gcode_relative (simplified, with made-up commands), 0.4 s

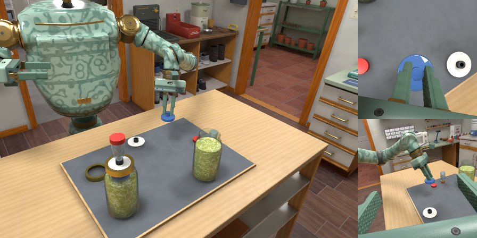R 399 -121 1179, 11 99 -7, 99 -10 10, 110. L 485 262 999, 35 -23 -91, -52 -85 1, 17. Base. Camera 1274 -95 1482, -77 39 -51, 43 90 4

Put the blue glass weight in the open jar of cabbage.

T2 G91 G1 X78.3 Y19.8 Z53.9 A0.2 B0.0 C3.5 S9.0
